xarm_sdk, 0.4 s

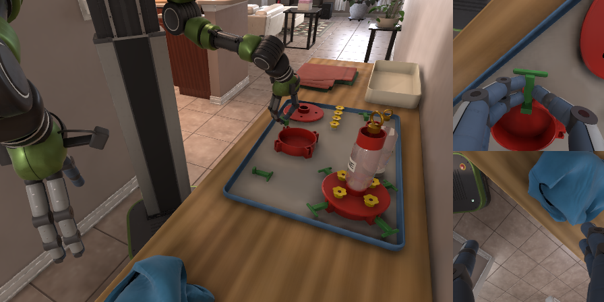R 666 -145 215, 0 0 -100, 100 0 0, 126, tips 0 -75 146, 12 74 147, -12 74 147. L 296 428 63, 0 -2 -100, -1 100 -2, 6, tips 0 12 145, 12 -11 146, -12 -11 146. Base. Camera 1016 -7 510, -78 25 -57, 33 94 -5
right.set_servo_cartesian([665.7, -144.7, 214.6, -179.9, 0.1, 90.0])
right.set_gripper_position(850)
right.move_thumb(0.0, -74.8, 145.6)
right.move_index(11.5, 73.6, 146.7)
right.move_middle(-11.5, 73.6, 146.7)
left.set_servo_cartesian([296.1, 427.8, 62.7, -179.1, -0.2, -179.5])
left.set_gripper_position(42)
left.move_thumb(0.0, 12.0, 144.6)
left.move_index(11.5, -11.4, 146.2)
left.move_middle(-11.5, -11.5, 146.0)
base.move(0.0, 0.0, 0.0)

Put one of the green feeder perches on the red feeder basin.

right.set_servo_cartesian([666.2, -144.3, 214.1, -179.8, 0.1, 90.0])
left.set_servo_cartesian([296.1, 429.8, 52.4, -176.8, -0.5, -180.3])
left.set_gripper_position(0)
left.move_thumb(0.0, -5.7, 136.1)
left.move_index(11.5, 2.0, 140.8)
left.move_middle(-11.5, 1.8, 140.7)
base.move(0.1, 0.0, 0.0)
